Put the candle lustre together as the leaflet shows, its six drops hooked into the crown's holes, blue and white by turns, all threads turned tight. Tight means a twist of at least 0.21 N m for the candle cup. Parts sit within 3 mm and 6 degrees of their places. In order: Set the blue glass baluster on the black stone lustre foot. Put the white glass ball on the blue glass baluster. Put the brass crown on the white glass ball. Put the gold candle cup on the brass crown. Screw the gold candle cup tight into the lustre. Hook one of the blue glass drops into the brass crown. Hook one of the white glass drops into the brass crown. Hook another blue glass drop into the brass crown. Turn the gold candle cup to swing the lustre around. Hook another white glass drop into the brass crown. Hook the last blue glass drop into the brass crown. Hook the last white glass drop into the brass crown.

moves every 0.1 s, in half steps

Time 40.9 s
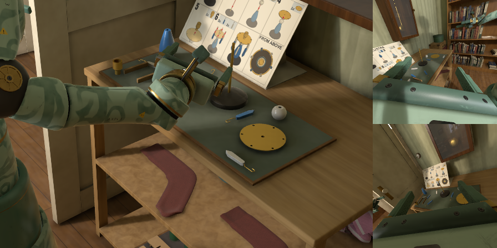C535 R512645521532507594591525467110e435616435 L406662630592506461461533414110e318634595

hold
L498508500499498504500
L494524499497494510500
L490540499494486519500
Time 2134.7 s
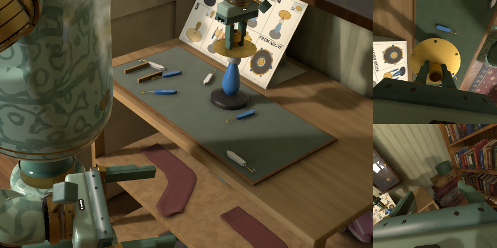C535 R498645409595507531529525408110e376633409 L537689621500600499420500440029e491582642

L498502500500500500515
hold
L500500500
hold
L500500502500500500460
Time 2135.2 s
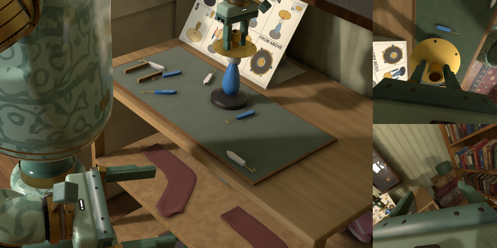C535 R498645409595507531529525408110e376633409 L537689621500600499420500440044e491582642

L500500502500500500460
L500500500500500500465
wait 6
L500502500
hold
hold
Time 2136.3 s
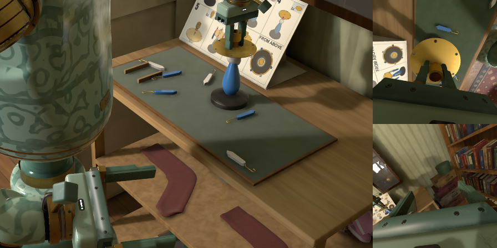C535 R498645409595507531529525408110e376633409 L537689621500600499420500440029e491582642

L500502500500500500515
hold
hold
L498500500
L498500500500500500460
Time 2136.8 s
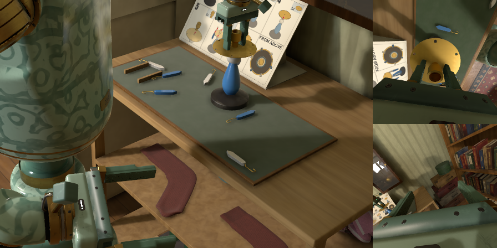C535 R498645409595507531529525408110e376633409 L537689621500600499420500440044e491582642

L500500500500500500460
L500500500500500500465
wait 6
L500502500
hold
hold
hold
L500502500500500500515
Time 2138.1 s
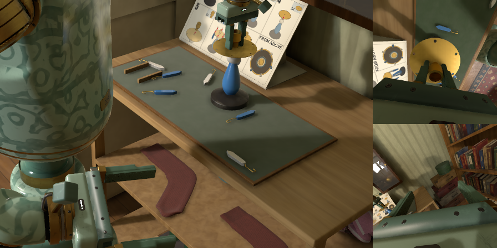C535 R498645409595507531529525408110e376633409 L537689621500600499420500440029e492582642

hold
L500500500
hold
L500500500500500498460
L500500500500500498460
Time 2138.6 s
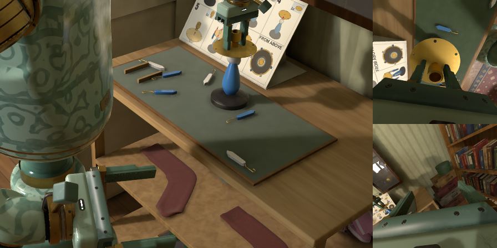C535 R498645409595507531529525408110e376633409 L537689621500600499420500440036e491581642

L498500500498500500464
hold
hold
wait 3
L500502500
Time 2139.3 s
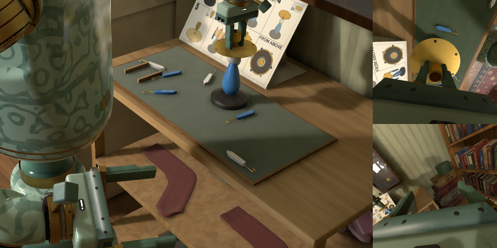C535 R498645409595507531529525408110e376633409 L537689621500600499420500440029e491582642

hold
hold
hold
L498502500500500500515
hold
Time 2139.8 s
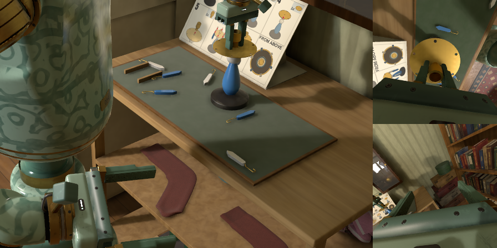C535 R498645409595507531529525408110e376633409 L537689621501600499420500440029e491582642

hold
L500500500
L500500502500500500460
L500500502500500500460
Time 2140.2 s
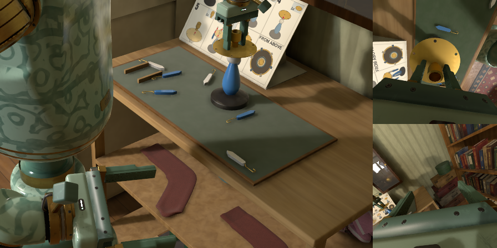C535 R498645409595507531529525408110e376633409 L537689621500600499420500440030e491582642

L500500500500500500471
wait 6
L500502500
hold
hold
L500502500500500500515
